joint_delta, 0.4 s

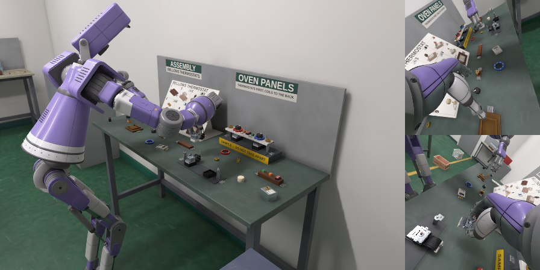R joints 71 51 -40 80 99 -90 -77, 489 -267 918, 0 0 -100, -9 100 0, 25, tips 15 26 124, 24 66 126, 6 67 125, -10 42 56. L joints 54 64 -30 119 83 -68 -20, 430 205 953, 0 0 -100, -50 86 0, 96, tips 15 12 123, 21 -106 124, 4 -106 125, -13 -107 122. Torso joints 446. Base. Camera -411 -1382 1493, 60 71 -37, 76 -65 0

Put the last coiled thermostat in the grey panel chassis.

R427612556480560480404485t502517495i498489497m500493497r500500500 L500500500500499500500500 B500500500
